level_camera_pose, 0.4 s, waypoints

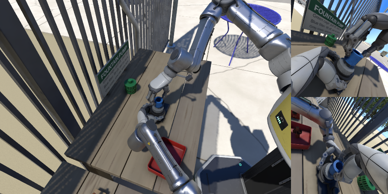R 56 617 540, 0 100 0, -91 0 -42, 34, tips 14 25 134, 26 76 136, 7 74 135, -11 47 60. L 51 695 532, 72 41 55, 61 0 -79, 69, tips 12 -9 134, 26 -94 136, 8 -93 135, -11 -47 60. Camera 729, -1 74 67, 100 1 0
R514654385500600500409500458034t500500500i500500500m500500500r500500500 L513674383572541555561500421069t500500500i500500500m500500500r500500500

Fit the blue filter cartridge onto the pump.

R514658385500600500409500458020t500513497i499493499m500494498r499500500 L513674383572541557562500421055t501463494i498519498m499519496r500501501
